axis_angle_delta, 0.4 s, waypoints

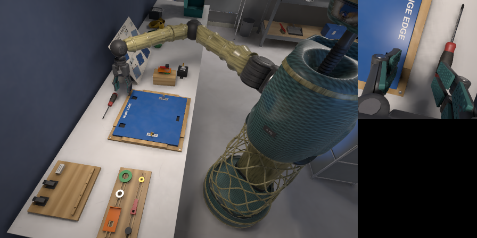R 547 -736 99, 16 17 -97, 70 -71 -1, 65. Base. Camera 828 136 873, -41 -49 -77, -81 59 5

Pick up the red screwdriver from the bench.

position: 6.2 -4.4 -0.3; rotation: 0.58 -0.81 -0.07 4.8
base: 0.0 0.0 0.0
